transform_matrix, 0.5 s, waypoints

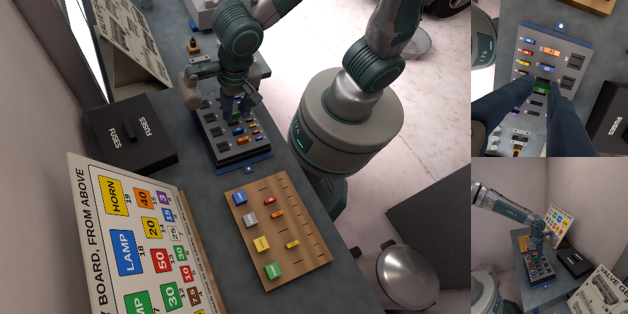R 464 63 953, 0 0 -100, 99 14 0, 28. Camera 602 475 1524, -19 -45 -88, -96 26 7
matrix: -0.136 0.991 0.003 0.464 0.991 0.136 0.004 0.063 0.004 0.003 -1.000 0.953; gripper: 0.028

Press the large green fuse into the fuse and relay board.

matrix: -0.137 0.991 0.007 0.464 0.991 0.137 0.001 0.063 0.000 0.007 -1.000 0.945; gripper: 0.017
